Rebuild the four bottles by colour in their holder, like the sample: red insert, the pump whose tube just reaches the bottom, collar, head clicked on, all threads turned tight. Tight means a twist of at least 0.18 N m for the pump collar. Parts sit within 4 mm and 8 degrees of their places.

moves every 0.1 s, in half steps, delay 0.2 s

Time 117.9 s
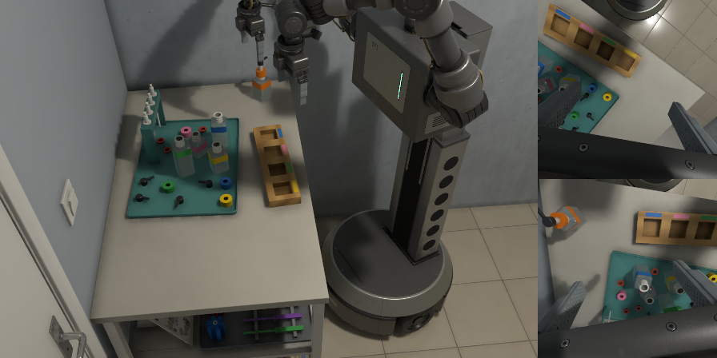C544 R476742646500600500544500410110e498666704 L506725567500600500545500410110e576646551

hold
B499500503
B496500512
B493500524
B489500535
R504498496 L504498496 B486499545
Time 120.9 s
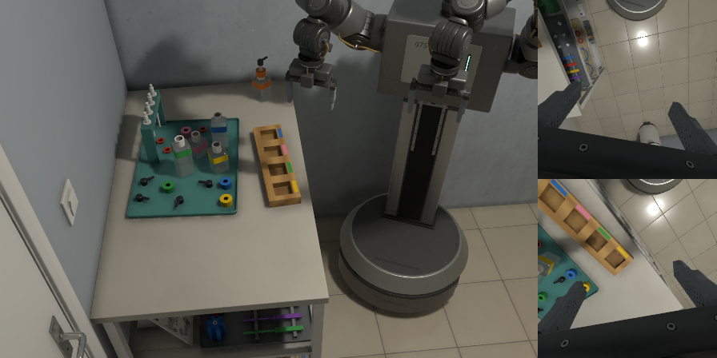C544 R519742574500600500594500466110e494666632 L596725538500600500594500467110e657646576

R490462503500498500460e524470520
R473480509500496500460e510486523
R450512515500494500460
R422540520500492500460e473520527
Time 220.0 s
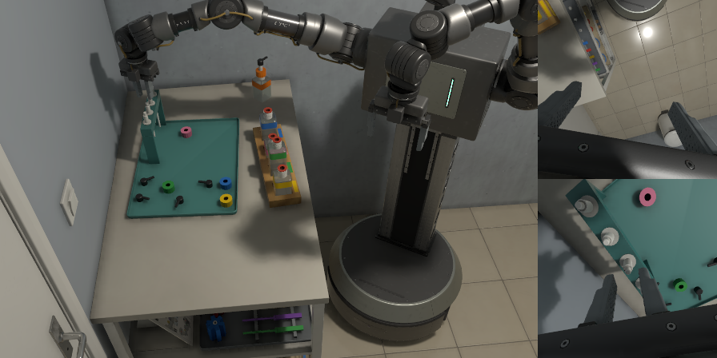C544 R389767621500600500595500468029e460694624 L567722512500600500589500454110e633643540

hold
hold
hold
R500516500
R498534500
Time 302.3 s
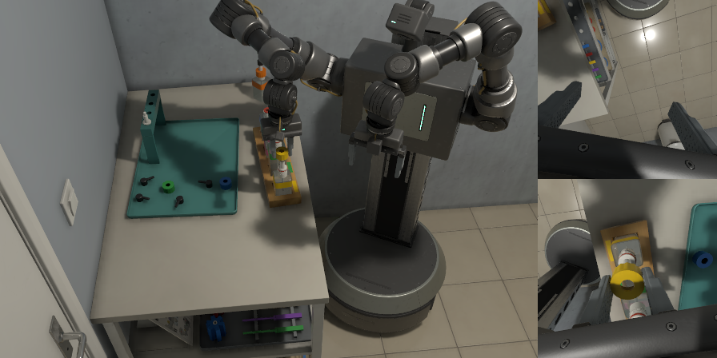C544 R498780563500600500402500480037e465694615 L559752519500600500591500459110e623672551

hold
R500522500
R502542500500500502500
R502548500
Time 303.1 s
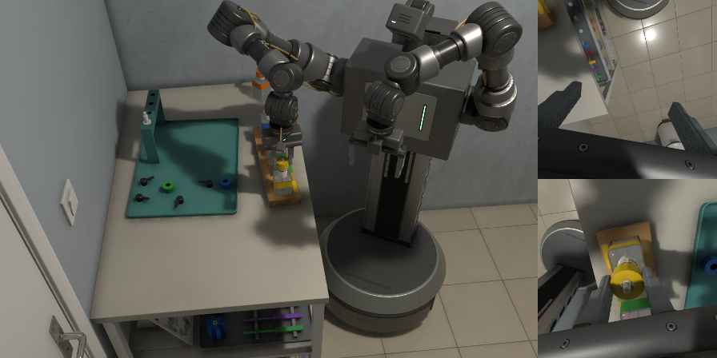C544 R498791563500600500402500481037e463699609 L559752519500600500591500459110e623672551

R500506500500590500500e494508495
R500504500500610500500
R502504500500614500500
R502504500500614500500e498502498
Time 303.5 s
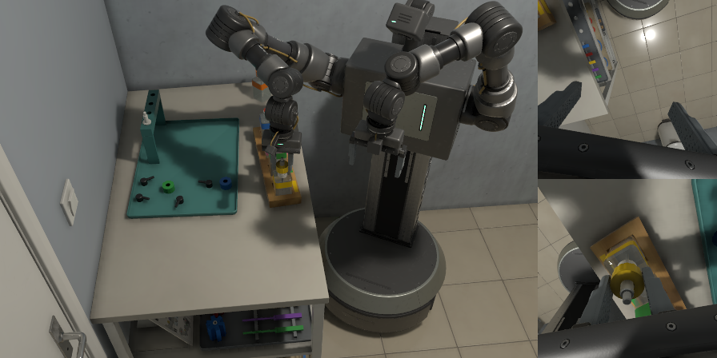C544 R498793563499600500406500535037e463700608 L559752519500600500591500459110e623672551

R500504500500614498500
R500504500500614498500
R502504500498614500500
R502504500498614500500e498504500
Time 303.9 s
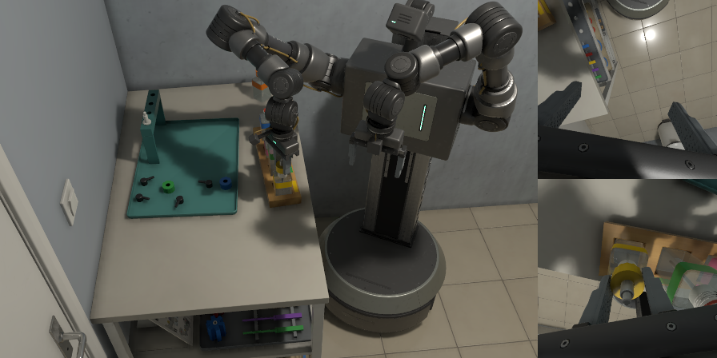C544 R498793563499600500464499593037e463700608 L559752519500600500591500459110e623673551

R500504500498614498500
R500504500498614498500
R500504500498616498500e500502498
R500504500500614500500
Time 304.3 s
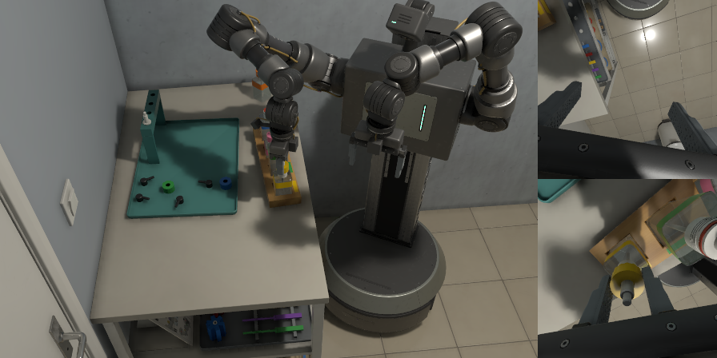C544 R499794563500600500547500588037e463699609 L559752519500600500591500459110e623673551

R500504498500614500500e496504498 L500500500
R500504498498614500500
R500504500498606500500
R500504500498568500500
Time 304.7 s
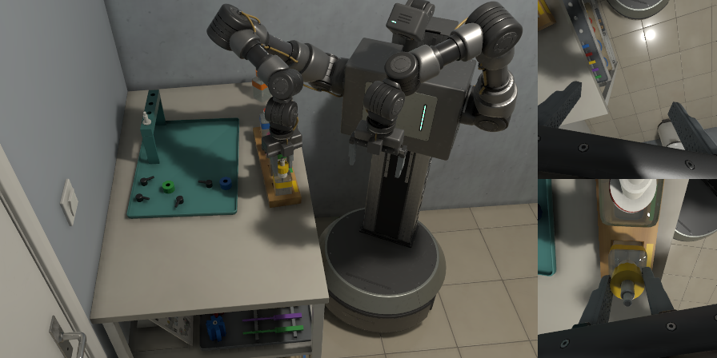C544 R499794563500600500597500523037e463699608 L559752519500600500591500459110e623673551

R500504500500524500500
hold
hold
R500504500500500500512
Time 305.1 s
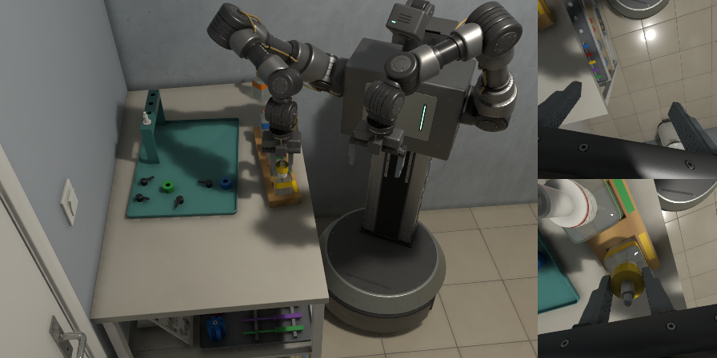C544 R499794563500600500600500494037e463699609 L559752519500600500591500459110e623673551

hold
hold
hold
hold
hold
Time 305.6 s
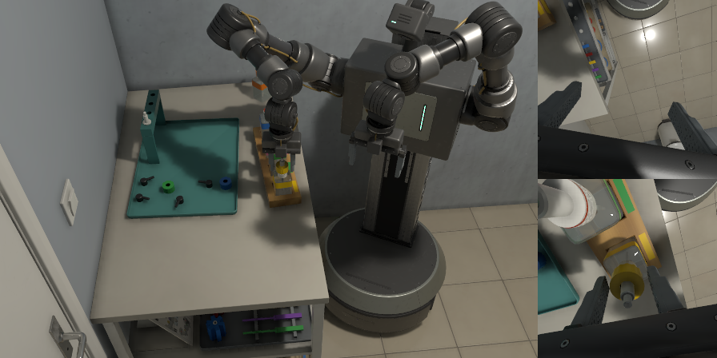C544 R498794563500600500600500494049e463699608 L559752519500600500591500459110e623673551

R502498500500476500500e496504500
R500496500500432500500
R500496500500400500500
R500496500500390502500e500500500
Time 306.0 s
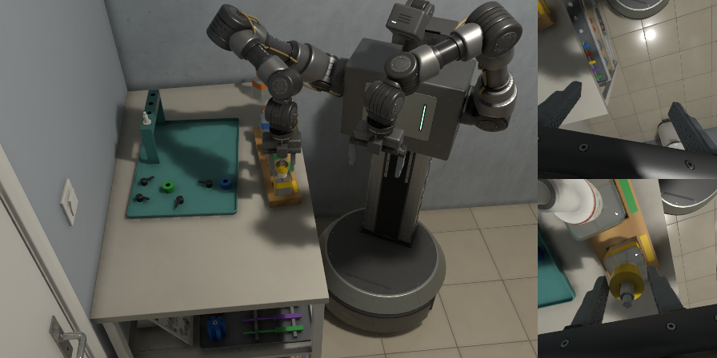C544 R499794563500600500598500517049e463700608 L559752519500600500591500459110e623673551

R502496500500390502500
R500496500500390500500
R500498500500388500500e498502500
R500500500500388500500
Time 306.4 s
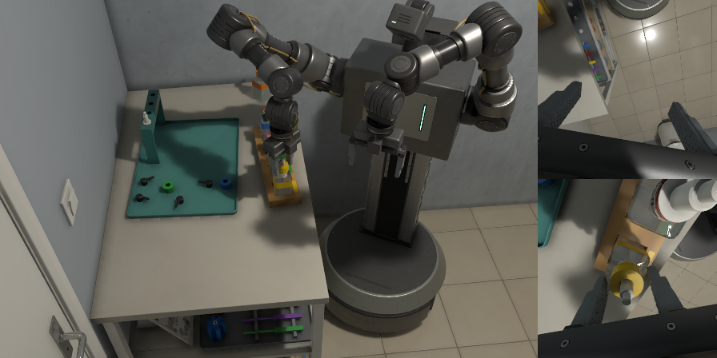C544 R499793563500600500554500584049e463699609 L559752519500600500591500459110e623673551

R500500500500390500500
R500500500500390502500e500502498
R500500500500390502500
R500500500502390500500
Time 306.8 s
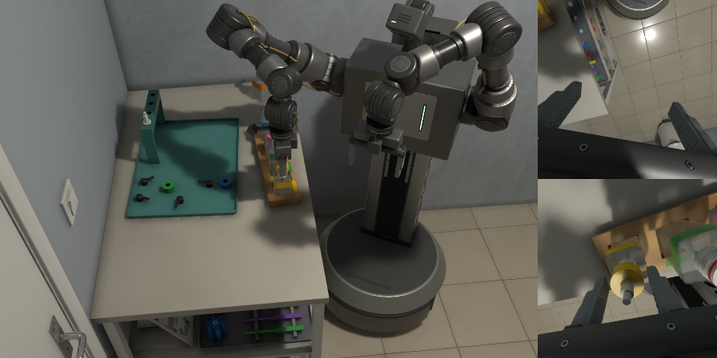C544 R499793563500600500482500598049e463699609 L559752519500600500591500459110e623672551

R500498500502390500500e498502500
R500500500500388500500
R500500500500388500500
R500500500500388500500e498502500
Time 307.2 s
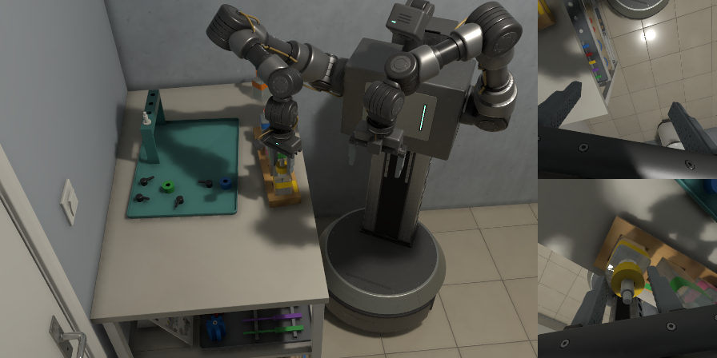C544 R499793563500600500415500553049e463700608 L559752519500600500591500459110e623673551

R502500500500388500500
R502500500500390500500e498504500
R500498500500388500500
R500500500500388500500
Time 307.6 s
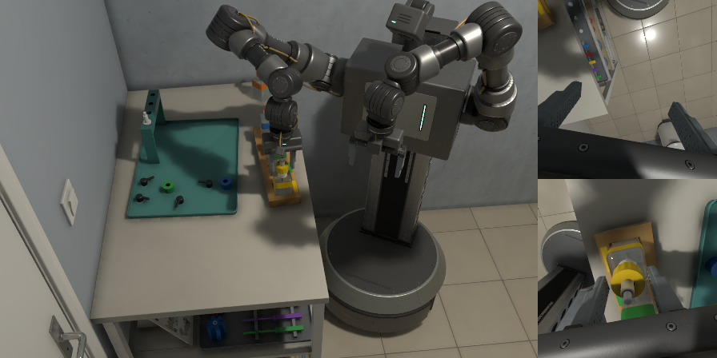C544 R499793563500600500404500473049e463700609 L559752519500600500591500459110e623673551

R500500500500388500500e498502498
R500500500500388502500
R500500500500390500500e498504500
R500500500500390500500
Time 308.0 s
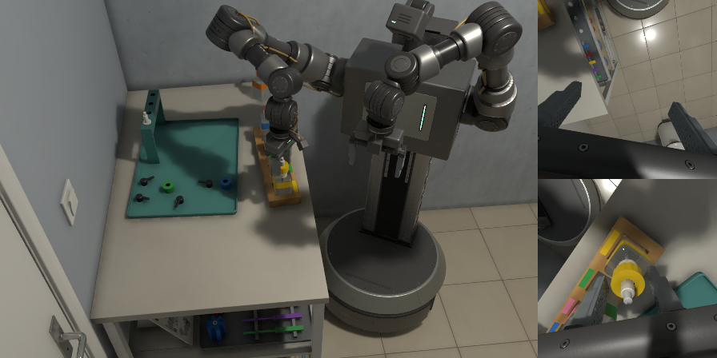C544 R499793563500600500457500410049e462700609 L559752519500600500591500459110e623673551

R500500500500390500500
R500498500500388502500e498502498
R502498500502414500500
R500500500502458500500
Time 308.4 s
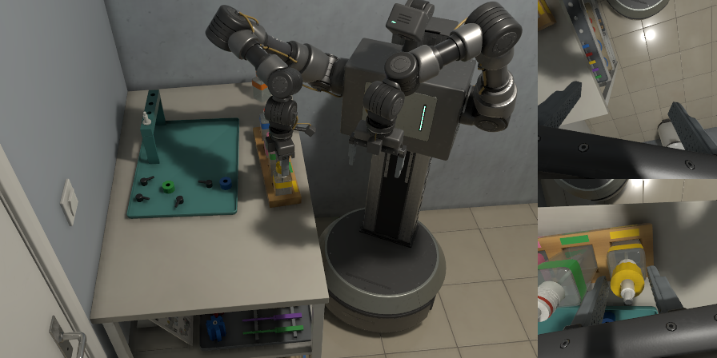C544 R498793563500600499547500412049e462701609 L559752519500600500591500459110e623673551

hold
R500500500
hold
hold
hold
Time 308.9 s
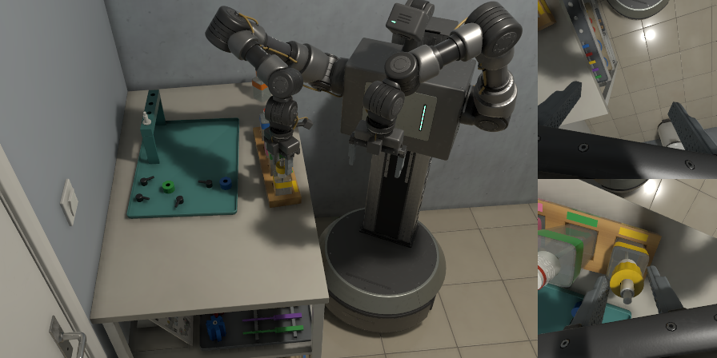C544 R499793563500600500563500422049e462701608 L559752519500600500591500459110e623672551

R502500502
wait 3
R500500500500500500484
hold
hold
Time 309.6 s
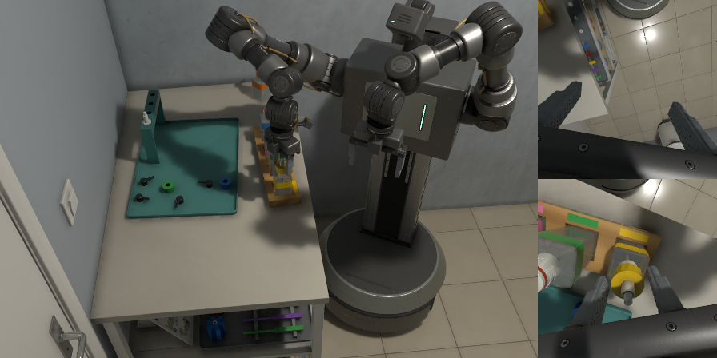C544 R499793563500600500563500422049e462701608 L559752519500600500591500459110e623672551

hold
R502500500500524500500
R502502500500568500500
R500502500500600500500e500502500
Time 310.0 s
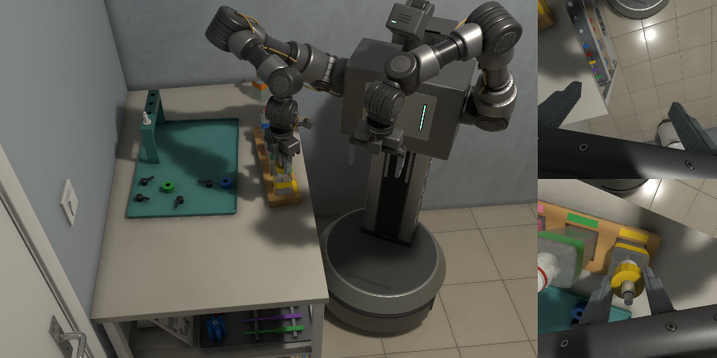C544 R499793563500600500561500421037e462701608 L559752519500600500591500459110e623672551

R500502500498610500500
R500502500498614500500
R500502500500612500500e498502498
R500502498500612500500
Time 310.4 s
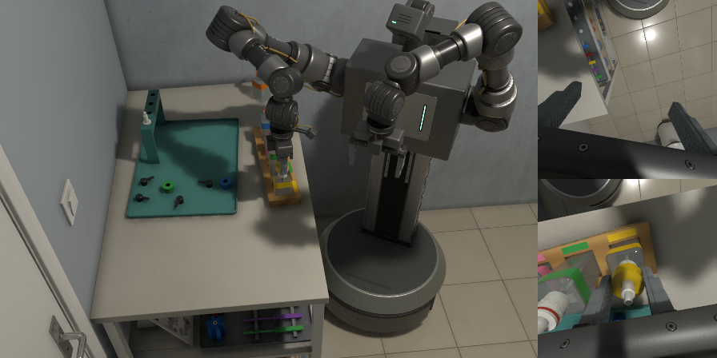C544 R499793563500600500493500400037e463700609 L559752519500600500591500459110e623673551

R500502498500612500500
R500502500498612500500e498502500
R500502500498610500500
R500502500498612500500
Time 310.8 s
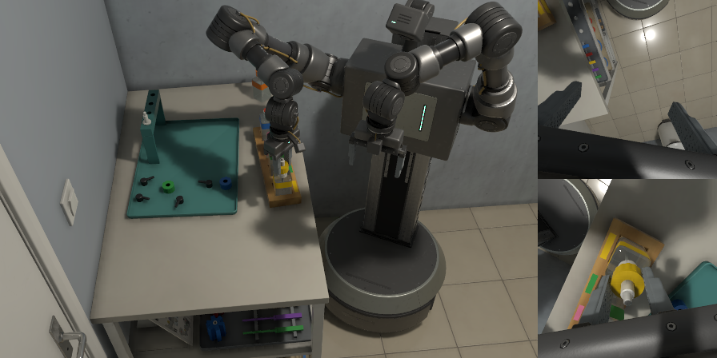C544 R499793563500600501421500439037e463700608 L559752519500600500591500459110e623673551

R500502500500612500500e498500500
R500502500500612500500
R500502500498610500500
R500502502498612500500e498502502
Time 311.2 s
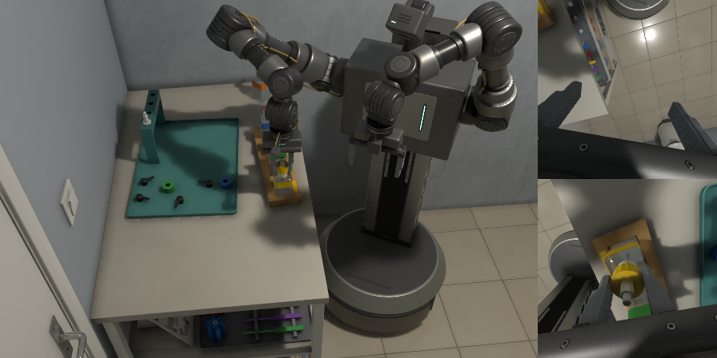C544 R499793563500600500400500508037e463700608 L559752519500600500591500459110e623673551

R500502502500612498500
R500502502500610498500
R502502500500610500500e500500498
R502502500500612500500
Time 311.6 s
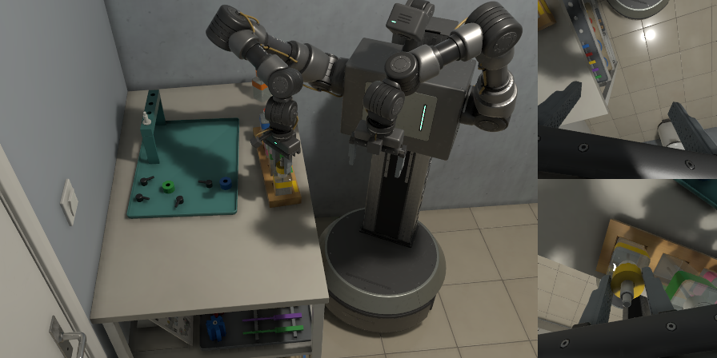C544 R498793563500600500440500580037e462700609 L559752519500600500591500459110e623673551

R502502500500612500500
R502502502498612498500e498502502
R502502500498610498500
R502502500500612498500
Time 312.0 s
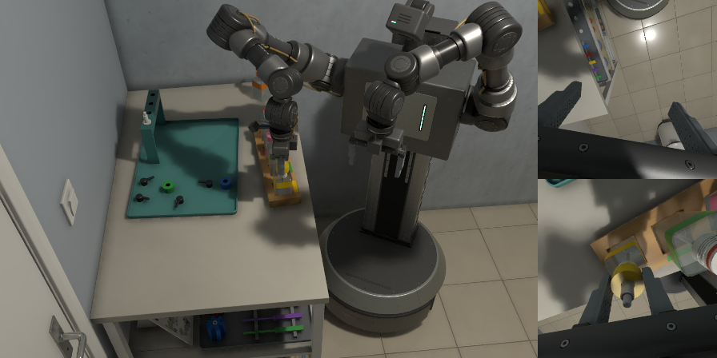C544 R498794563499600500529500596037e463699609 L559752519500600500591500459110e623672551

R502502500500612500500e500502498
R502502500500612500500
R502502500500612498500
R500502500500586498500
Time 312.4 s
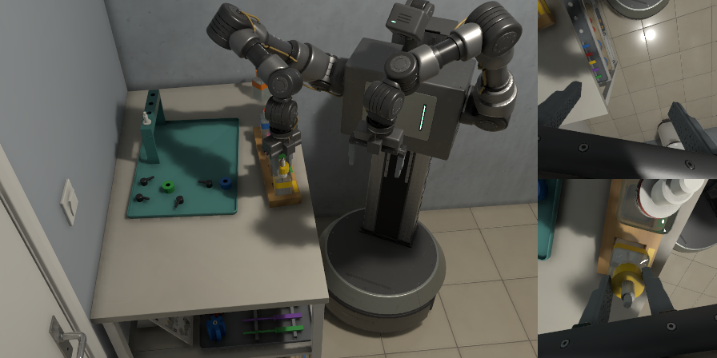C544 R499794563499600499591501543037e463699609 L559752519500600500591500459110e623673551

R502502500500540500500
R502502500500510500500
hold
hold
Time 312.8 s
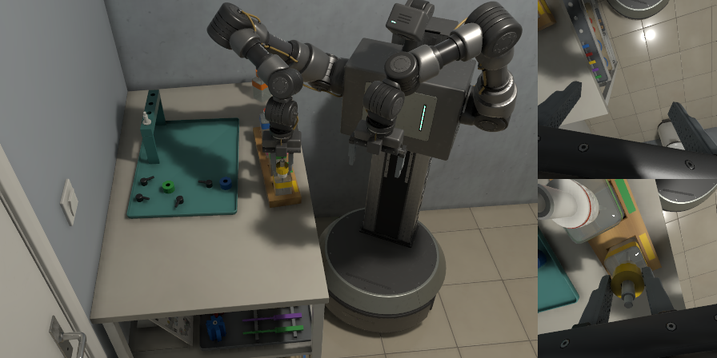C544 R499794563499600500600501494037e464699609 L559752519500600500591500459110e623673551

R500502500500500498512
hold
hold
hold
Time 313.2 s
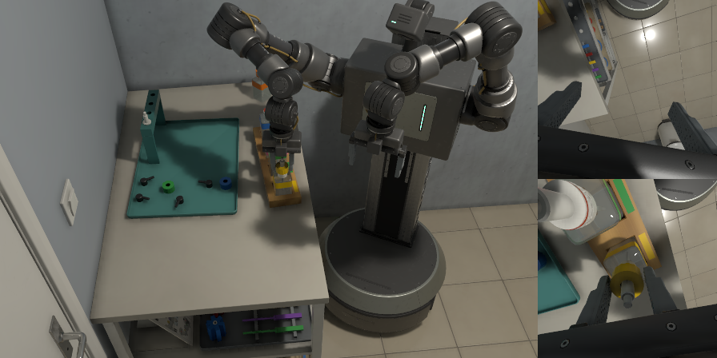C544 R499794563500600500600500493049e463699609 L559752519500600500591500459110e623673551

R502500500500474500500e498504496
R500498500500430502500
R500498500500398502500e498502498
R500498500502388500500
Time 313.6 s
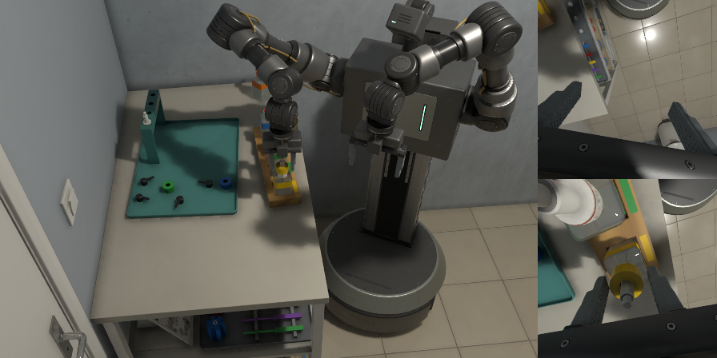C544 R499794563500600499598500518049e463699609 L559752519500600500591500459110e623672551

R500498498502388500500
R500498498500388500500e500502500
R502498500500388500500
R500500500500388500500e498504500
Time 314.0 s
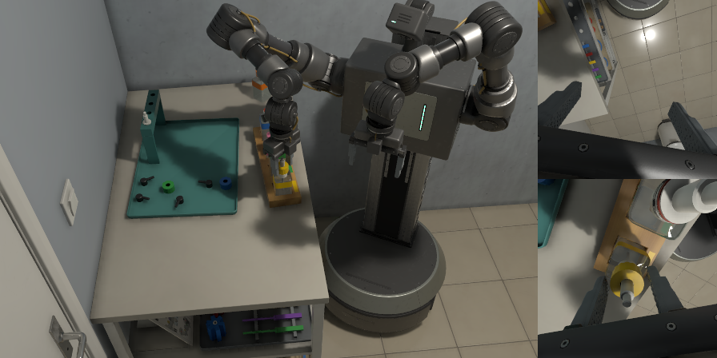C544 R499794563500600500561500579049e463699608 L559752519500600500591500459110e623672551

R500500500500388502500
R500500500500390502500
R500500500500388500500e498504500
R500500500500388500500
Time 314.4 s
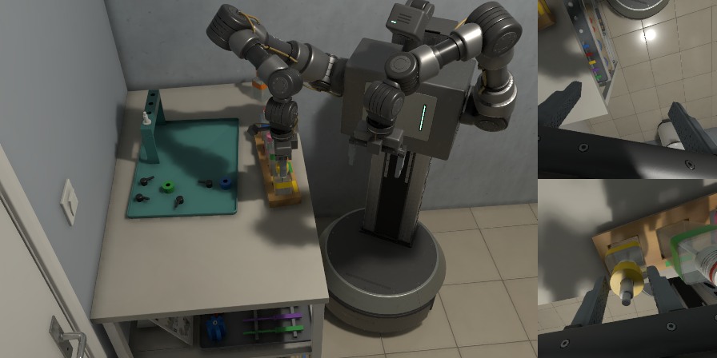C544 R499794563500600500471500596049e463699608 L559752519500600500591500459110e623673551

R500500500500388500500e496504500
R500500500500388500500
R500500500500390500500
R500498500500390502500e500502498
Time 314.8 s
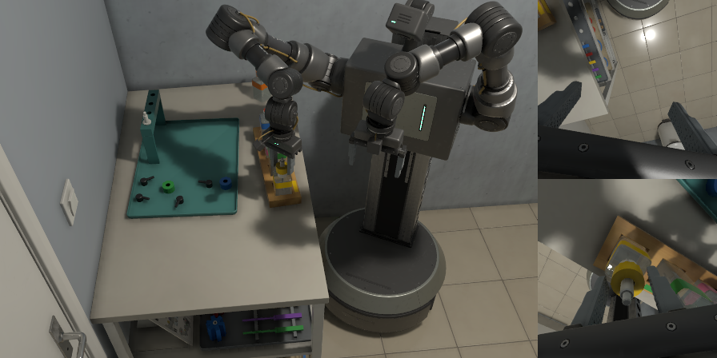C544 R499794563500600500409500542049e462700608 L559752519500600500591500459110e623672551

R500498500500388502500
R500500500500388500500
R500500500500386500500e498504500
R500500500500388500500
